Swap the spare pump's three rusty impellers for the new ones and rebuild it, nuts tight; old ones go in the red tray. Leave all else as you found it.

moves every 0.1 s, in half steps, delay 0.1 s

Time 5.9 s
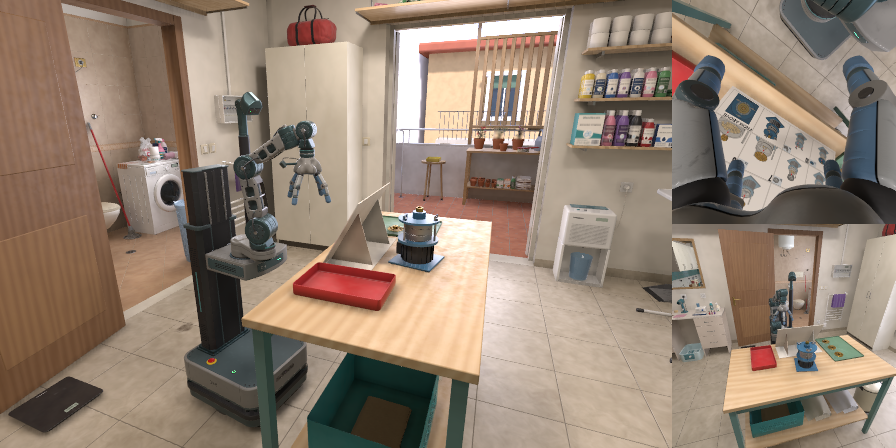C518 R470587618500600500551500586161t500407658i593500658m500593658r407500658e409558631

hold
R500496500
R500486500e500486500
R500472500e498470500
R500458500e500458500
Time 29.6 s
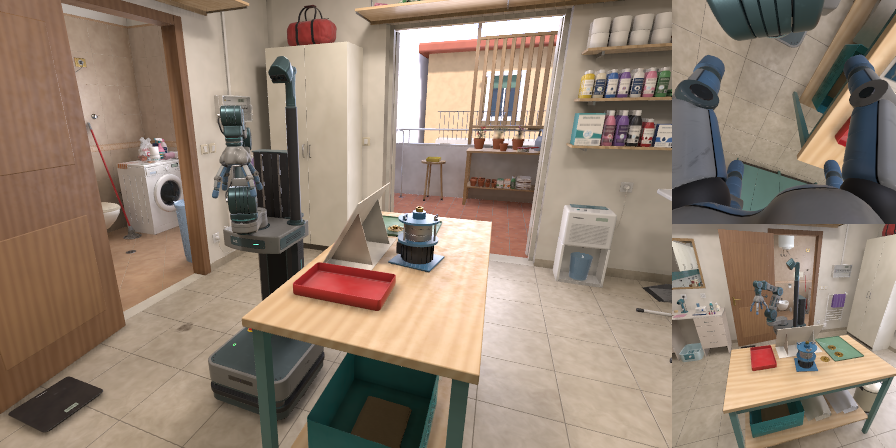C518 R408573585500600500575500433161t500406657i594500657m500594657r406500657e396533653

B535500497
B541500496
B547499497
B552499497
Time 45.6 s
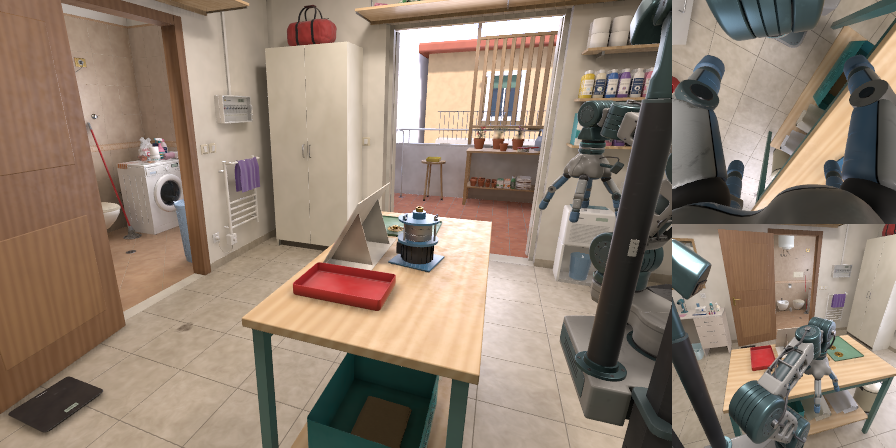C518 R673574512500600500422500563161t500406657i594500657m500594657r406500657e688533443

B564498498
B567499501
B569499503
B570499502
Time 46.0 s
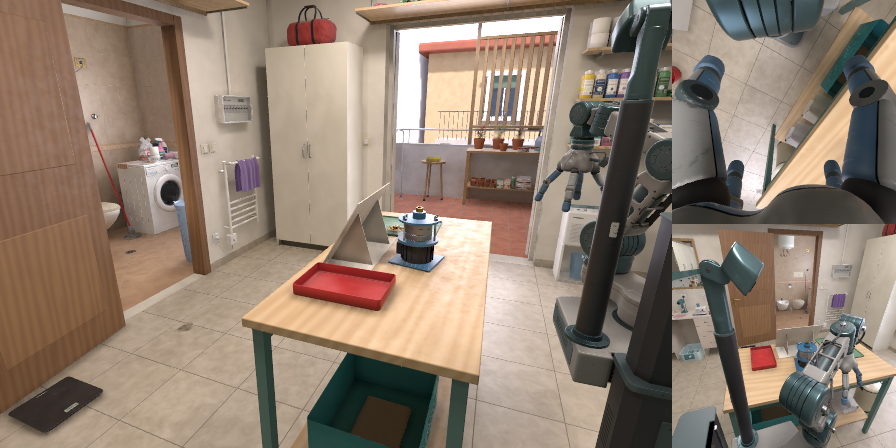C518 R683574539500600500422500563161t500406657i594500657m500594657r406500657e698533469

B570499502
B570499504
B569499505
B566499505
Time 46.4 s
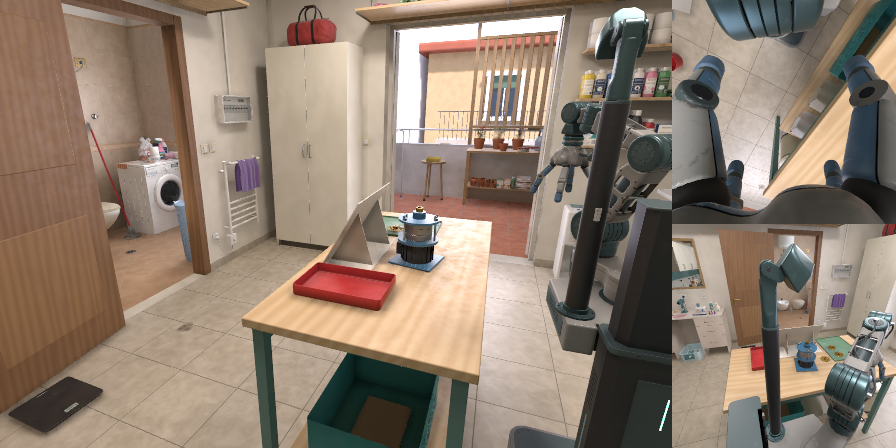C518 R693574568500600500422500563161t500406657i594500657m500594657r406500657e708533498

B563499505
B559499505
B554500504
B549500504
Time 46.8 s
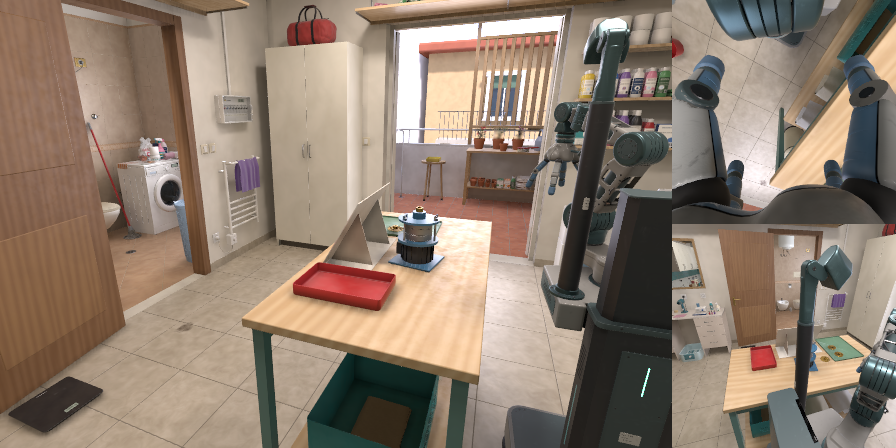C518 R702574596500600500421500562161t500406657i594500657m500594657r406500657e719533530

B543500502
B536499501
B528499501
B521500502
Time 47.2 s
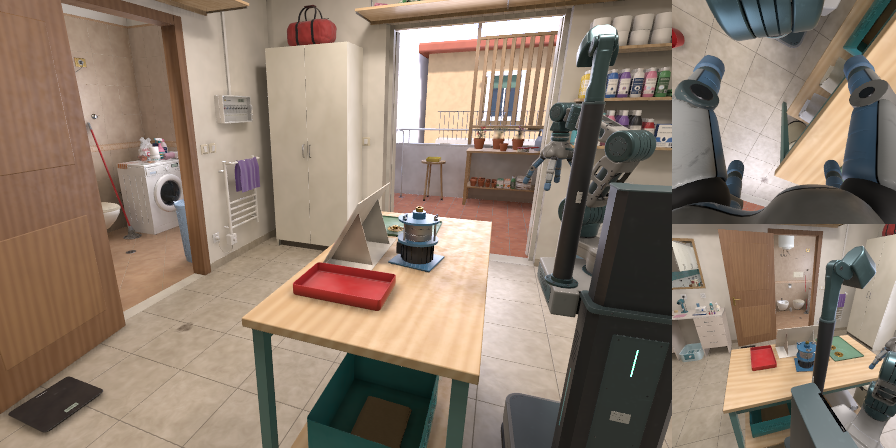C518 R707574611500600500421500562161t500406657i594500657m500594657r406500657e723533543

B514500503
hold
B501500502
B501500507
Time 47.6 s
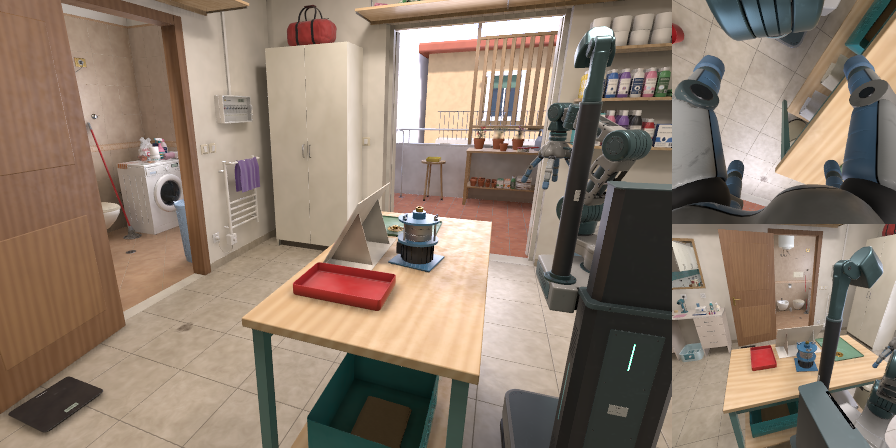C518 R708574615500600500421500561161t500406657i594500657m500594657r406500657e725533549

B503500515
B504500522
B506500530
B507500537
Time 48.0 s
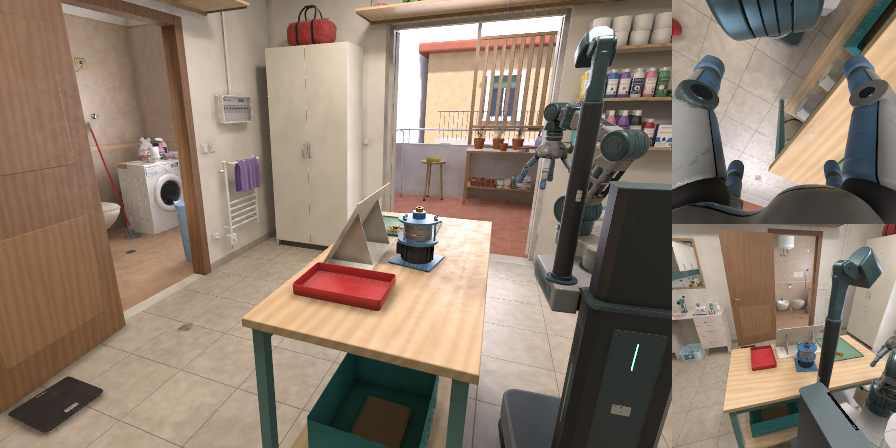C518 R703574616500600500418500557161t500406657i594500657m500594657r406500657e724533550

B508500543
R498500500 B509500549
B511500555
B512500560
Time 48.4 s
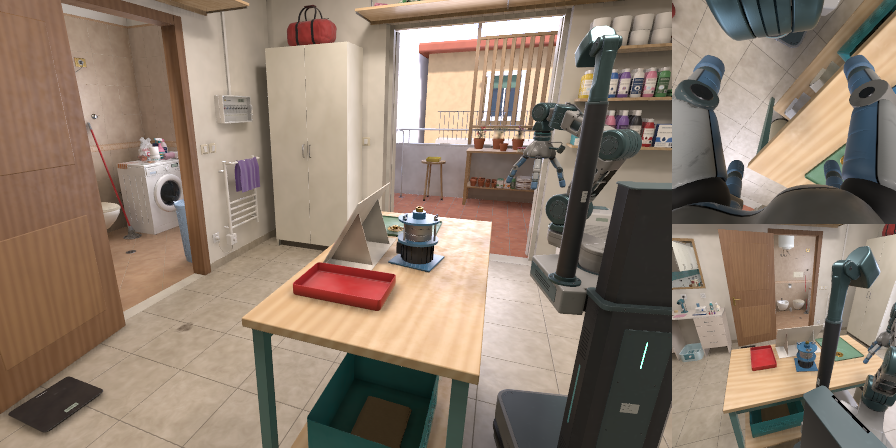C518 R692574616500600500411500545161t500406657i594500657m500594657r406500657e722533554

R500500500 B513500565
B513500571
B514501575
B515501579
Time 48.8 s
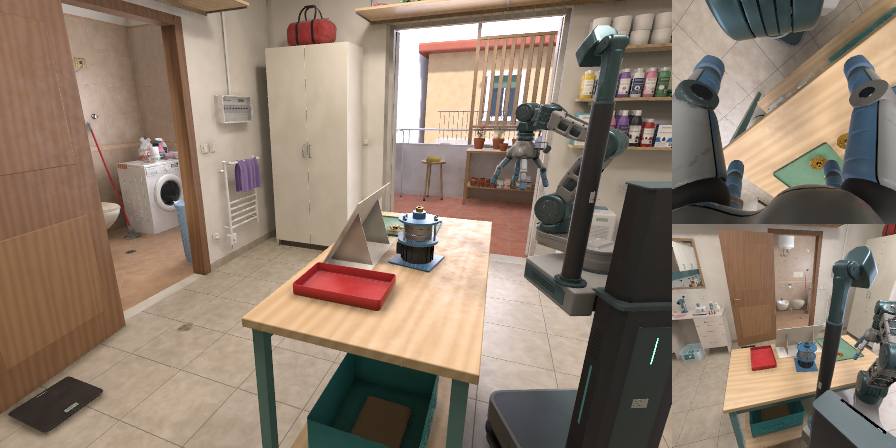C518 R672574614500600500403500524161t500406657i594500657m500594657r406500657e715533561

R500500500 B515501581
B516501583
B516501585
B516501586
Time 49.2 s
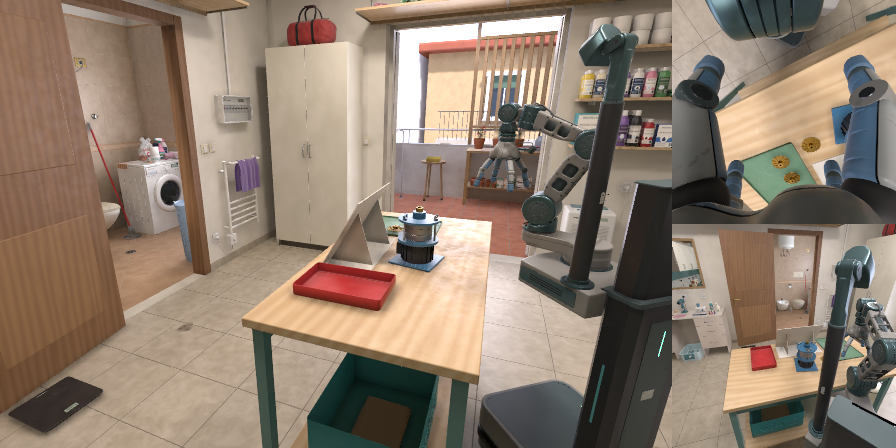C518 R655574608500600500400500503161t500406657i594500657m500594657r406500657e709533565

B517501587
B517501587
B516501587
B516501585
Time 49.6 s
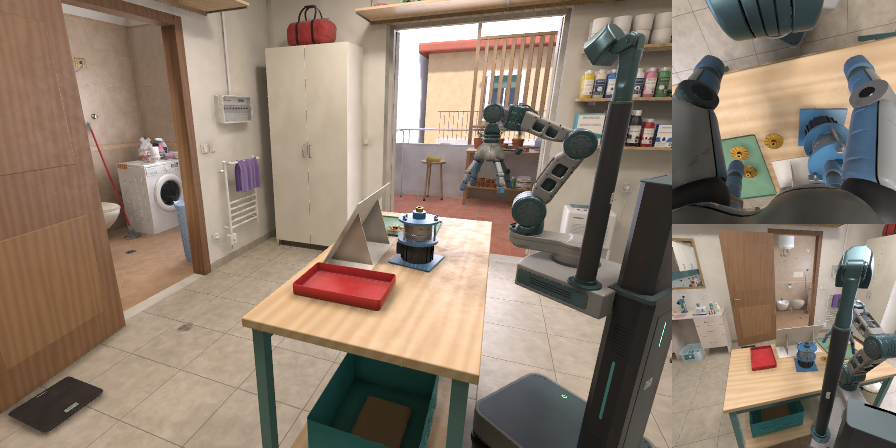C518 R635574595500600500403500474161t500406657i594500657m500594657r406500657e698533569

B516501582
B515501580
B515501577
B514501573
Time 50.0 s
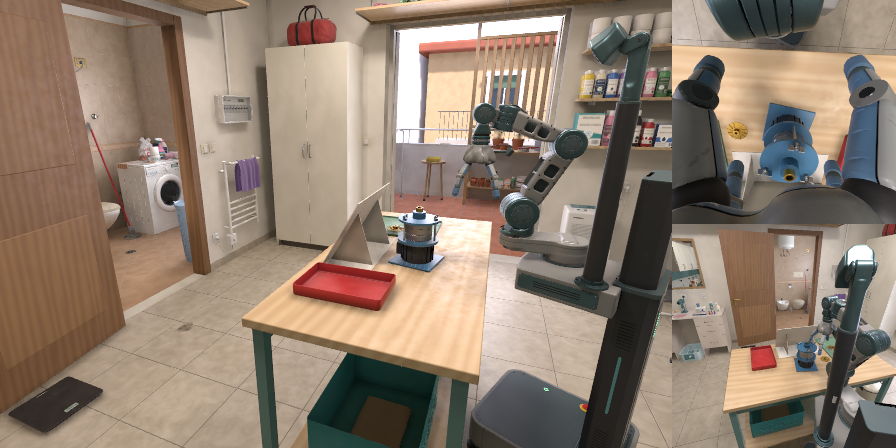C518 R623574581500600500411500455161t500406657i594500657m500594657r406500657e691533569

B513501568
B512501564
B512501558
B511501552
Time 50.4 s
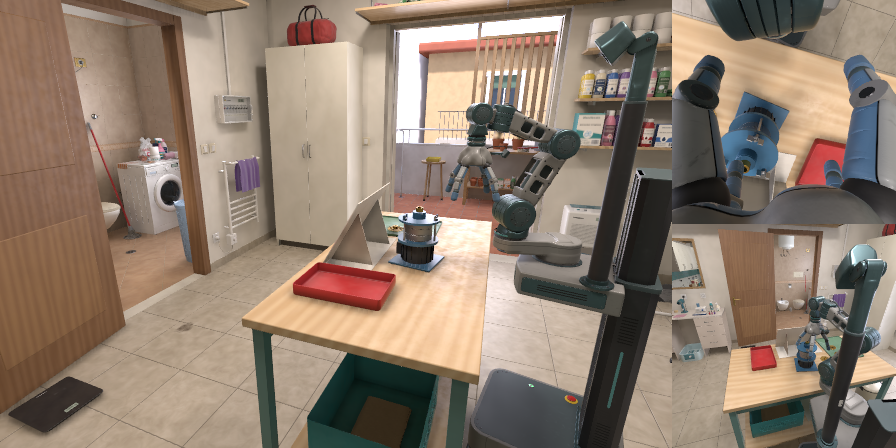C518 R614574566500600500422500438161t500406657i594500657m500594657r406500657e683533568

B509501546
B507501540
B506500533
R500500502 B506500526
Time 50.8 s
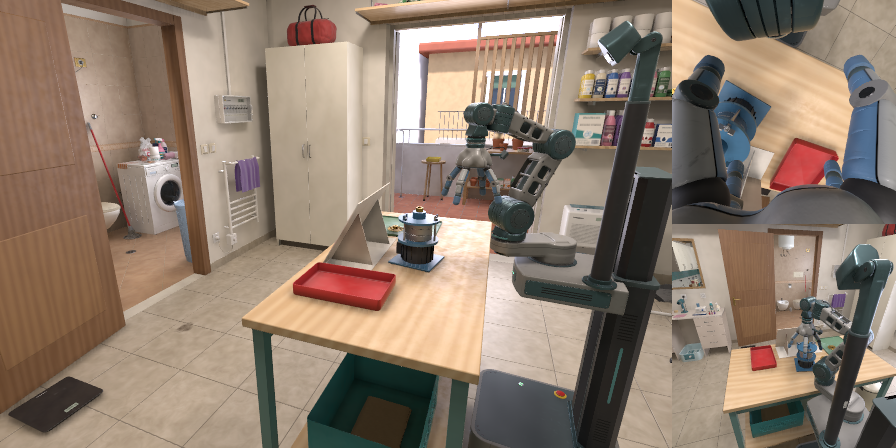C518 R611574556500600500431500428161t500406657i594500657m500594657r406500657e678533567

B504500519
B502500512
B501500505
hold
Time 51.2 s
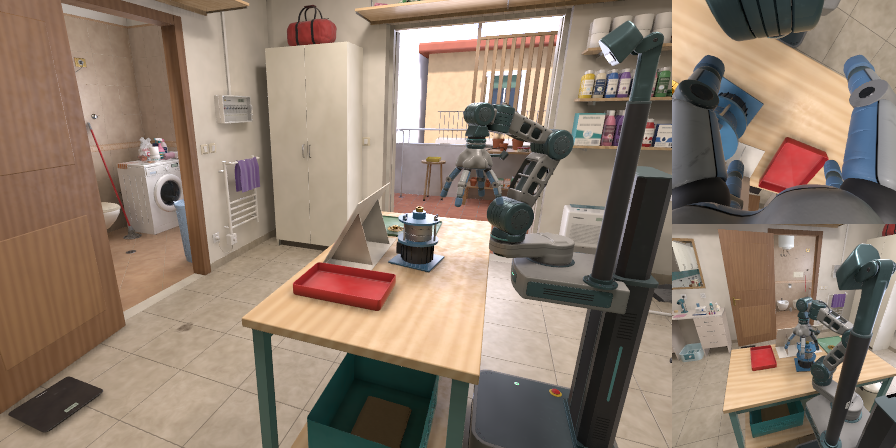C518 R609574551500600500435500424161t500406657i594500657m500594657r406500657e676533566

R498500502
hold
hold
hold
R498500502500526500500
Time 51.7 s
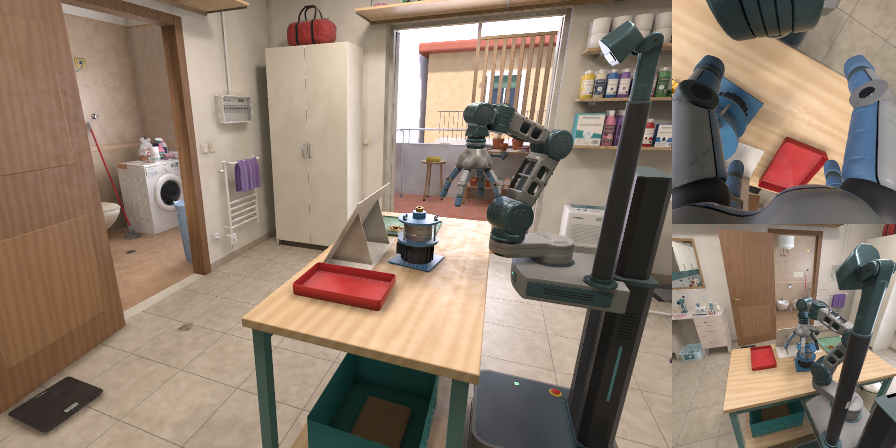C518 R609574552500600500435500424161t500406657i594500657m500594657r406500657e676533566

R495502507500554500500
R491504514500580500500
R485506524500598500500
R478508538500606500500
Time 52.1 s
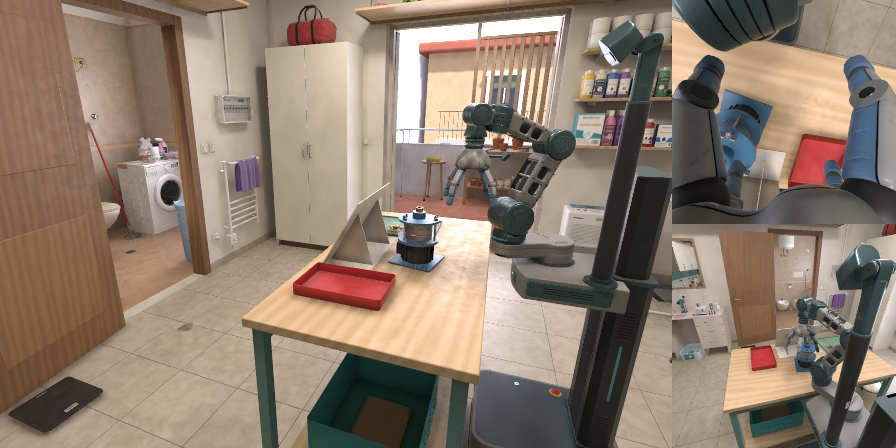C518 R608574553500600500413500452161t500406657i594500657m500594657r406500657e676533562

R470512550500606500500
R460518568500600500500
R447522586500588500500
R439524602502568500500
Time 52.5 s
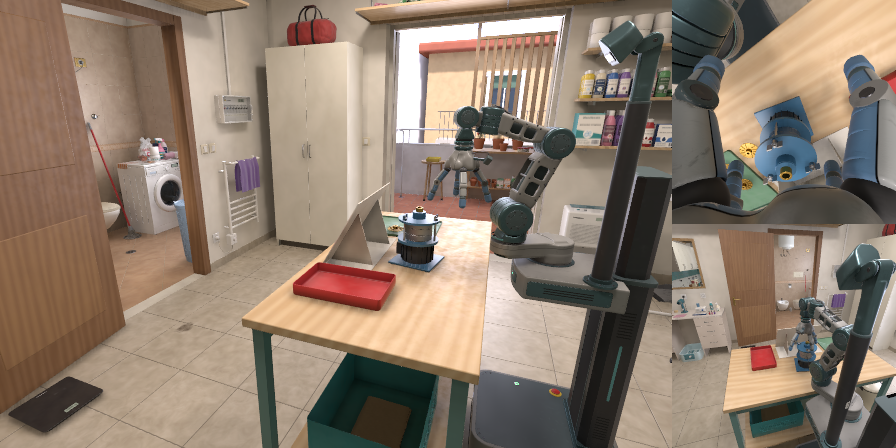C518 R602577564500600499404500527161t500406657i594500657m500594657r406500657e671530555

R434526609502548500500
R436526607500536502500
R440524599500534502500
R452520580500532502500
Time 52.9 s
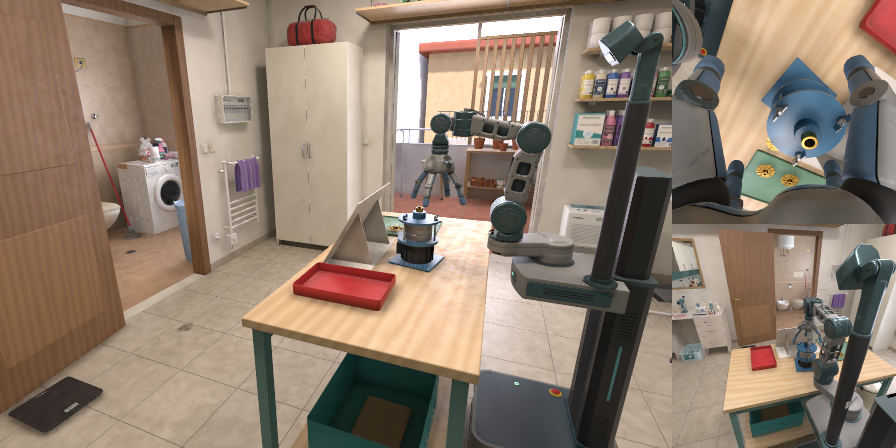C518 R588582586501600500423501564161t500406657i594500657m500594657r406500657e655526560

R464514559501526504500
R480506531503516503500
hold
hold
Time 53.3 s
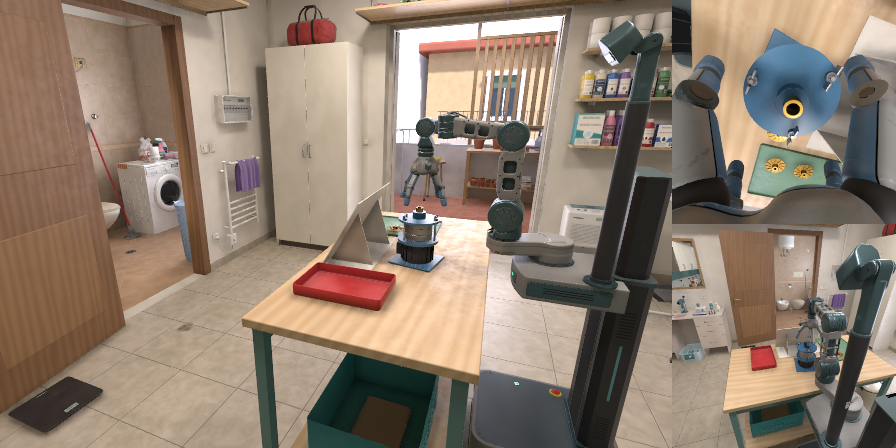C518 R581585599500600500437500578161t500406657i594500657m500594657r406500657e645526567

hold
R500500500500498500500t500501501i499500500r501500501
Rt500519507i491500504m500492504r508500504
Rt500554511i468500510m500468510r532500510
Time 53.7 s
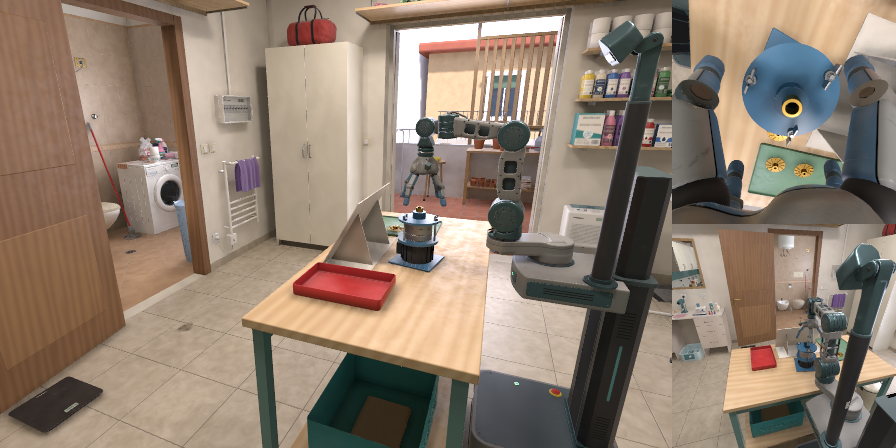C518 R581585599500600500437500578161t500406658i594500657m500594657r406500657e645526567

Rt500586502i446500511m500443511r554500511
Rt500603477i446500508m500444507r556500507
Rt500575472i461500502m500463502r538500502
Ri482500500m500484500r518500500
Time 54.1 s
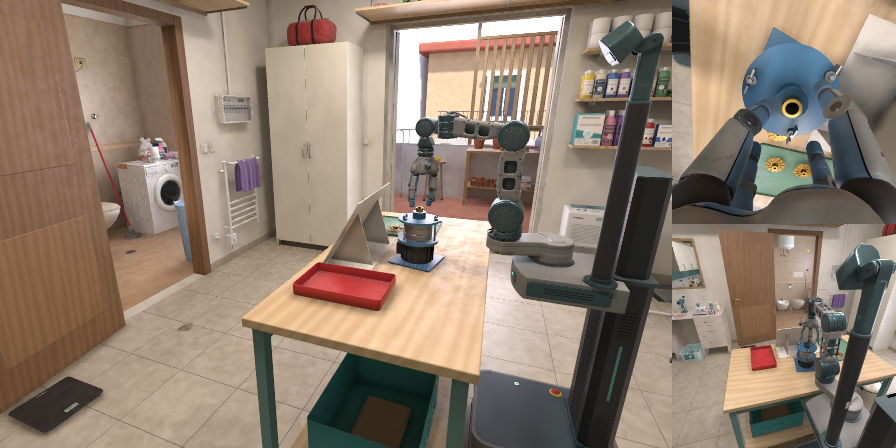C518 R581585599500600500437500577040t500490664i550500669m500548669r450500669e645526567

Rt500508495i489500499m500491499r509500499
Rt500498501i492500497m500488497r508500497
Rt500492505i489500487m500484486r511500487
Rt500483508i491500469m500484469r513500470
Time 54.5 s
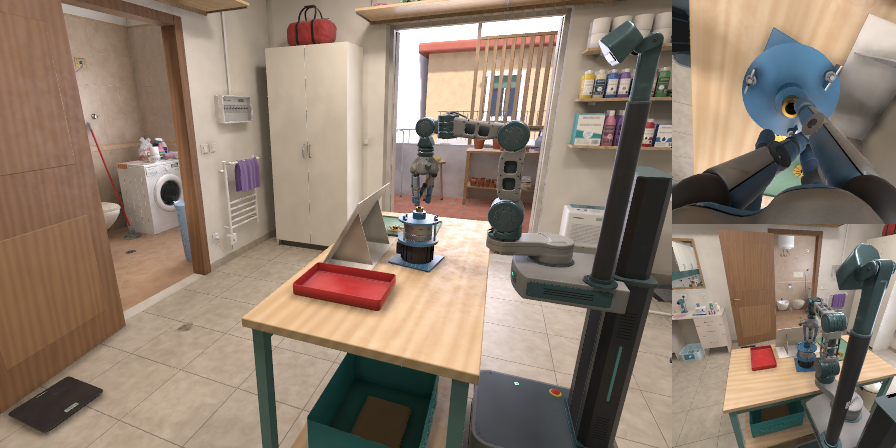C518 R581585599500600500437500577000t500522648i529500668m500535669r471500668e645526567

Rt500483508i496500463m500490459r505500461
Rt500483507i500500467m500491466r499500467
Rt500490504i503500481m500496479
Rt500494502i503500494m500501491r498500492
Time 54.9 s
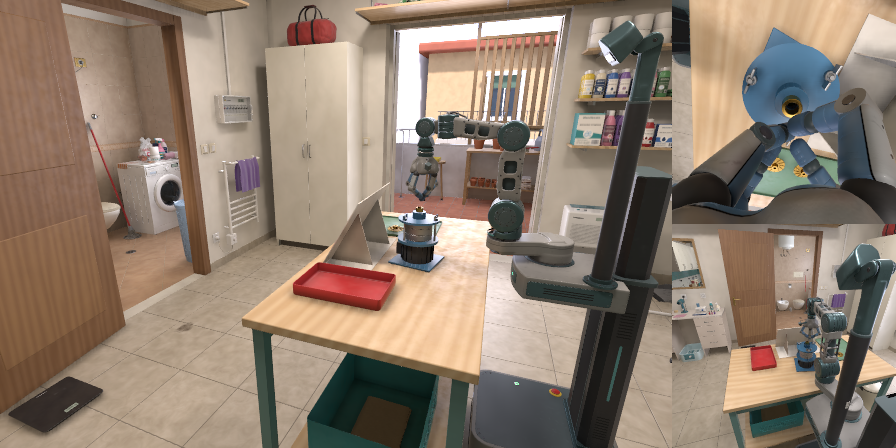C518 R581585599500600500437500577000t500503656i519500631m500520631r481500630e645526567

Ri502500496r499500497
R501502504m500500496
R503516522500498500500t500500501r499500499
R507530541500494500500t500501500i500500499
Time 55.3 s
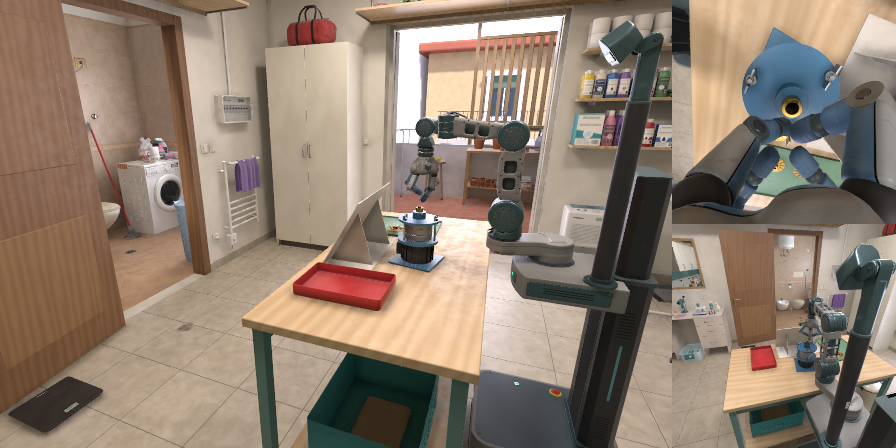C518 R581585599500600500437500577003t500499657i521500625m500521626r480500625e645526567

R510536553500492500500
R509538551500494500500
R505542532500496500500
R502542516
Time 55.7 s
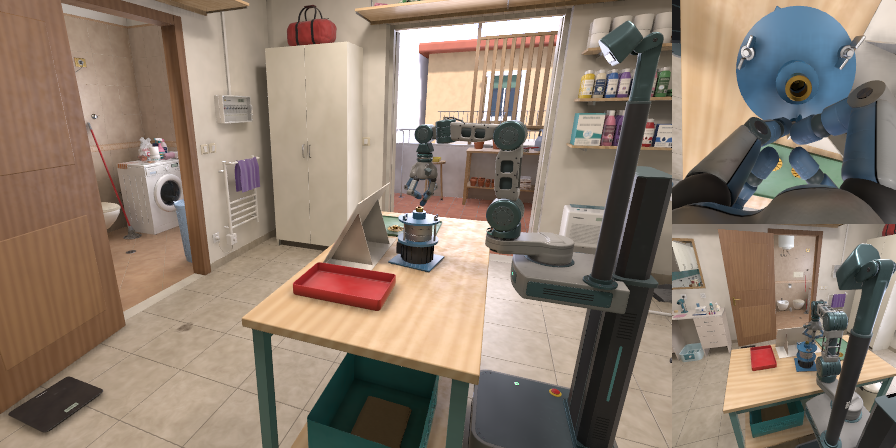C518 R582593609500600500433500574002t500500657i521500625m500521624r479500625e644526571

R503526524
R503508540
R480500539
R456498522
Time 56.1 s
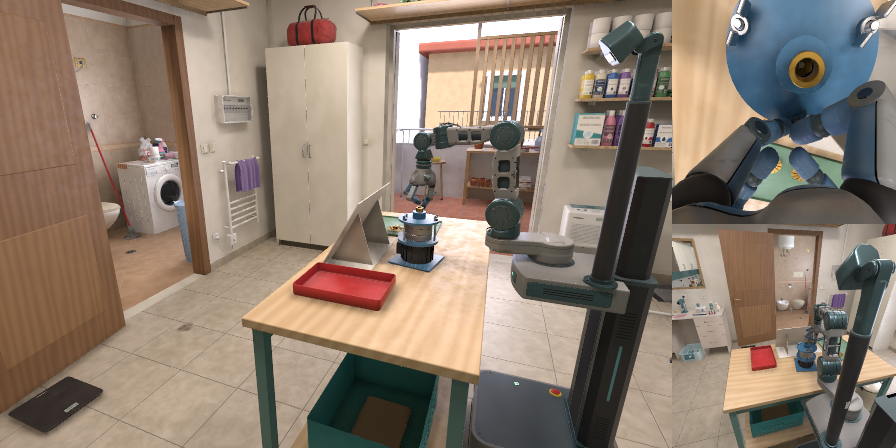C518 R583598615500600500433500574002t500500658i521500625m500521624r479500625e642526574

R449500491
R459500464
R488500445t500502499
R518500443
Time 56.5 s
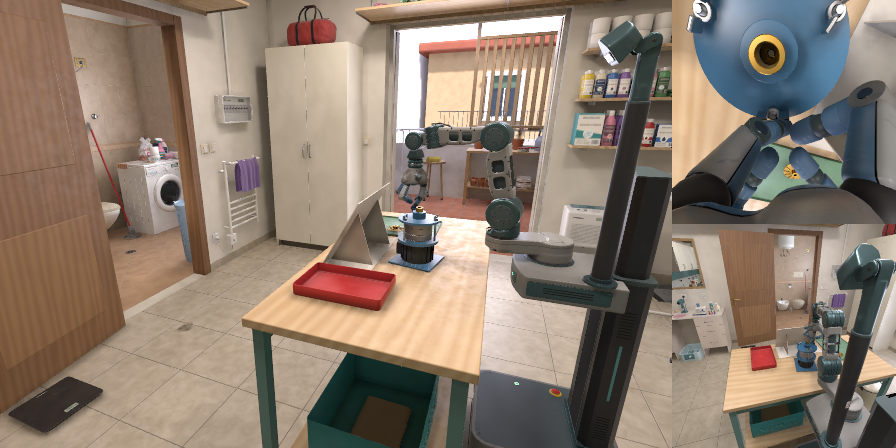C518 R575598615500600500433500574000t500502656i521500625m500521624r479500625e636527577

R544500470t500496502
R554500502t500495503
R540500534t500495503
R516500554t500496502
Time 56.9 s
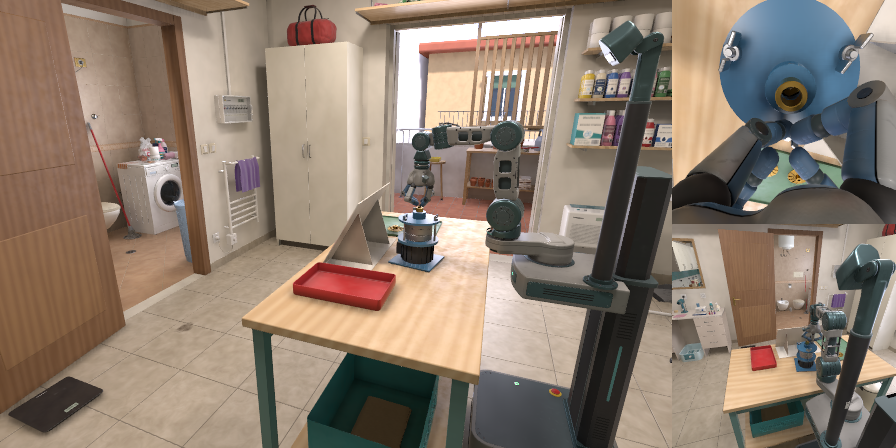C518 R581598608500600500432500574000t500502656i521500625m500521624r479500625e643526571

R483500551
R458500532
R449500499t500503499
R454500469t500504498
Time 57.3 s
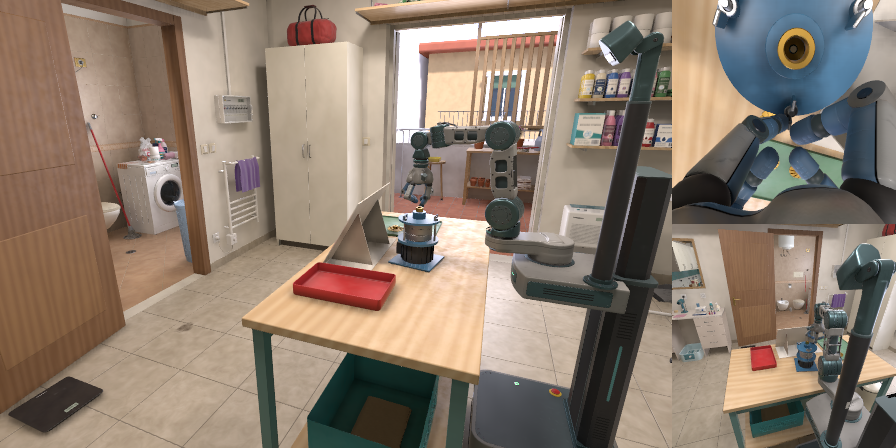C518 R580598617501600499433501574007t500495660i521500625m500521624r479500625e639527578

R478500446t500504498
R509500439t500501499
R540500460t500498501
R554500492t500496502
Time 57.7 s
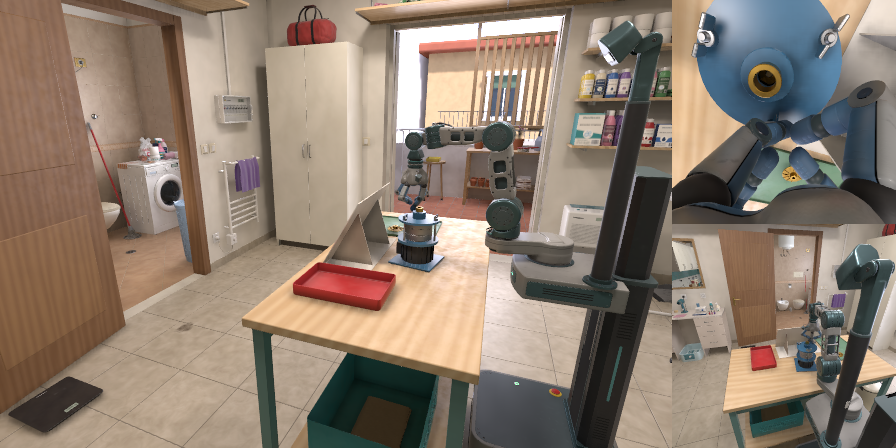C518 R575598610500600500433500574000t500504655i521500625m500521624r479500625e638527574

R543500527t500495503
R523500548t500495503
R491500553
R462500539
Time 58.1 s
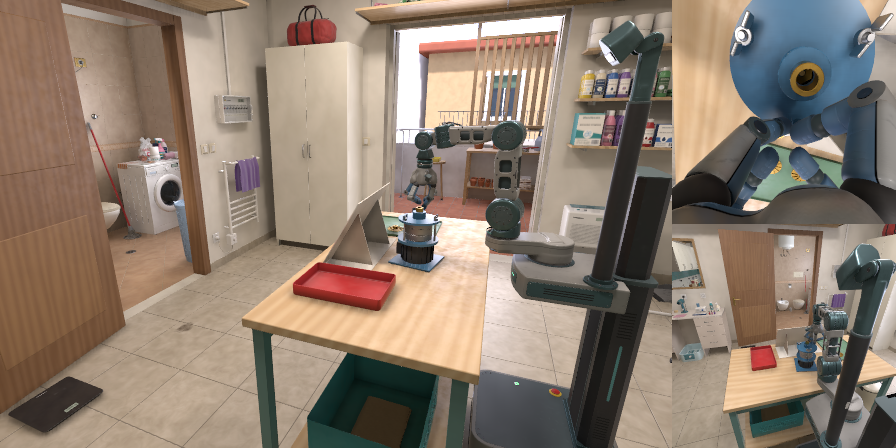C518 R583598613500600500432500574004t500498658i521500625m500521624r479500625e643526573

R448500507t500502499
R452500476t500504498
R472500449t500505498
R499500439t500502499
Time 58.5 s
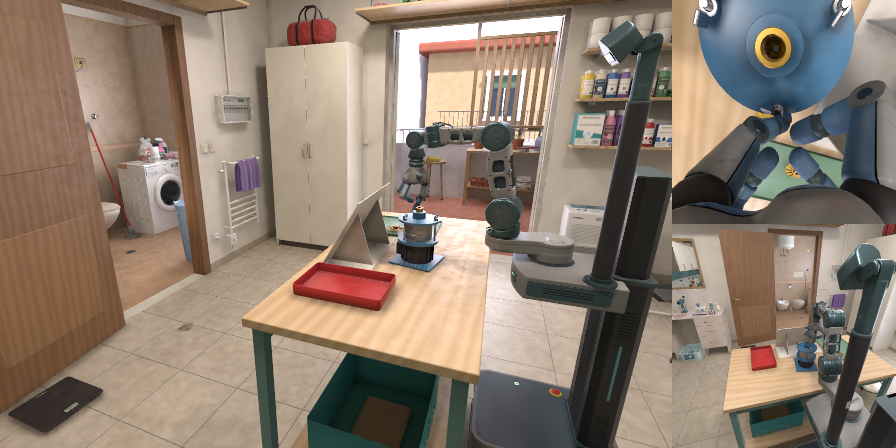C518 R576597617501600500433501574003t500499658i521500625m500521624r479500625e636527578

R533502454
R554502484
R550500520t500495502
R530498544t500495502
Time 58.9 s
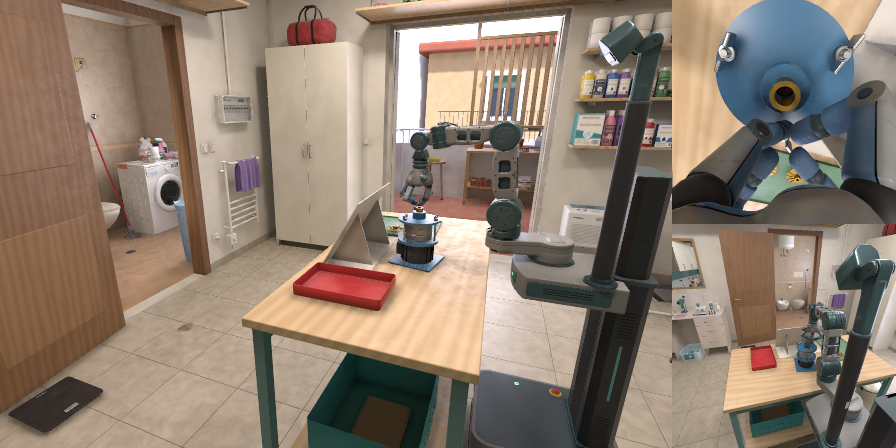C518 R580598608500600500432500574000t500503656i521500625m500521624r479500625e642526572

R498500554
R469500546t500499501
R454500514t500501500
R455500483t500502499
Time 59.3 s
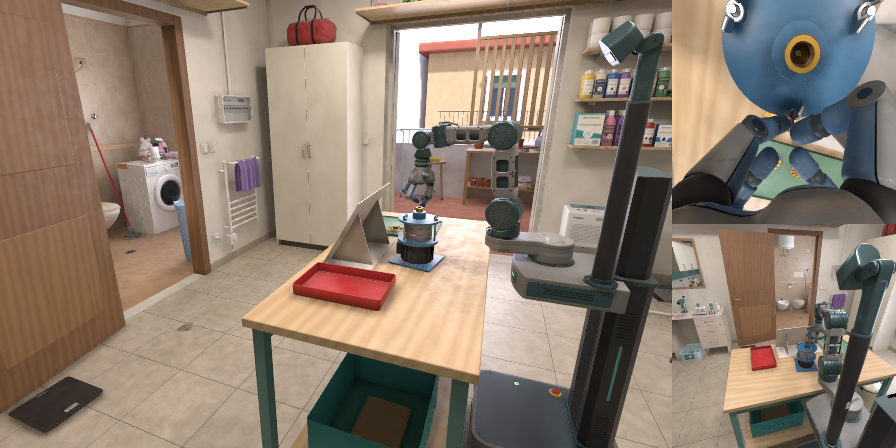C518 R579597618500600500433501574005t500498659i521500625m500521624r479500625e638527578

R474500477t500502499
R492500490
R500500500
hold
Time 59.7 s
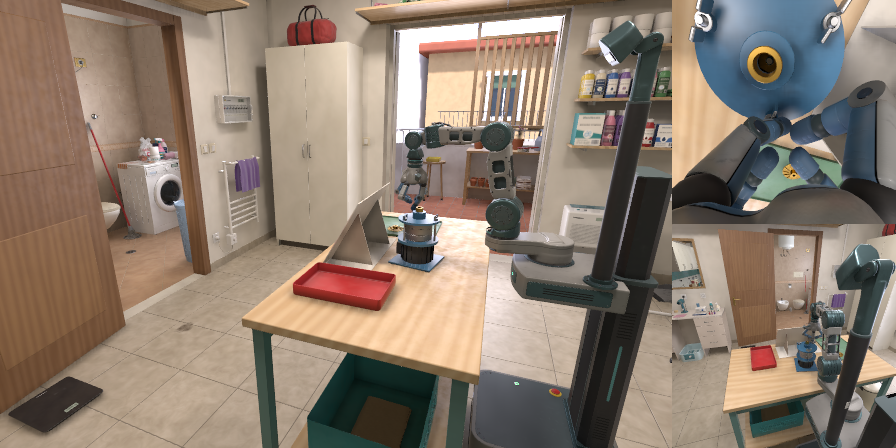C518 R575597615500600500433500574003t500500658i521500625m500521624r479500625e636527578

R500496498
R498480498500496500500
R494464491500486500500
R475474463500468500500
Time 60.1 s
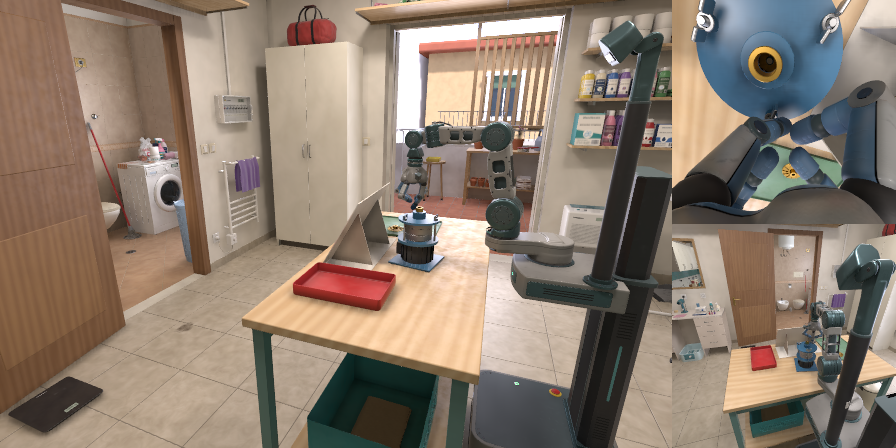C518 R575596614500600500432500573002t500500658i521500625m500521624r479500625e636527578

R456492434500450500500
R447502418500446500500
R447504420500454500500
R456506434500464500500
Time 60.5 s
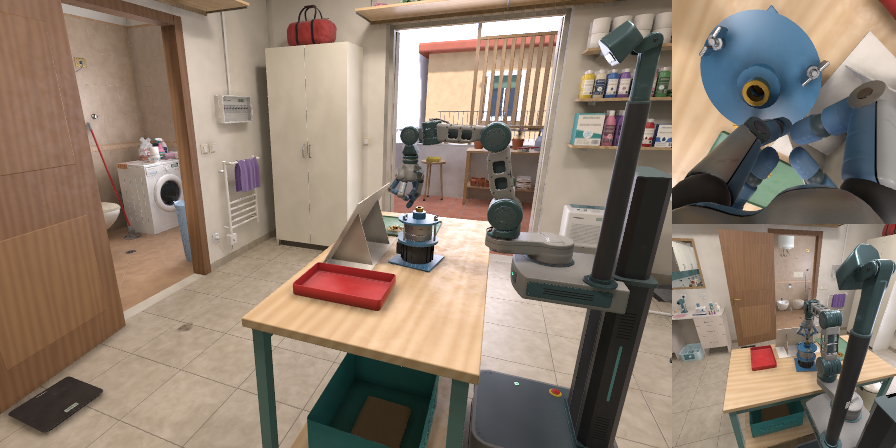C518 R567593603500600500413500549002t500500658i521500625m500521624r479500625e633527575

R466510448498474500500
R481522471498486502500
R493532487
R498524480
